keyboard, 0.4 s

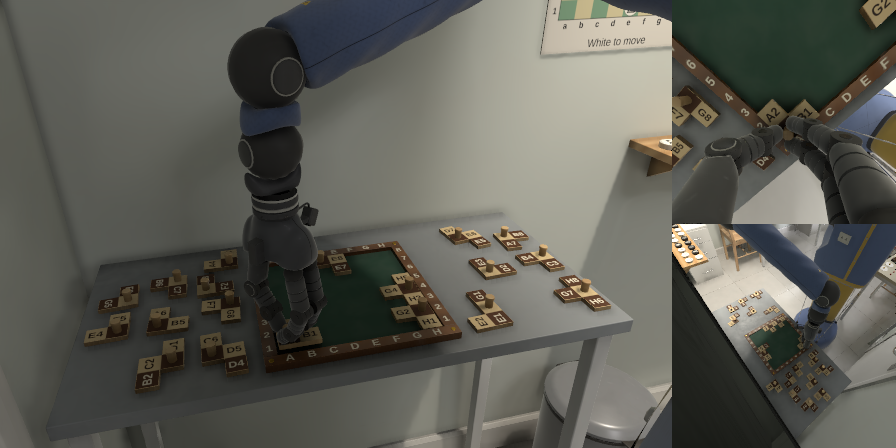R -86 463 604, -1 100 0, 81 1 -58, 1, tips 0 -12 177, 15 12 179, -15 11 179. Camera 514, -1 45 89, 100 2 0

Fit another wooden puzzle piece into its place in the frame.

> f10 s1 x1
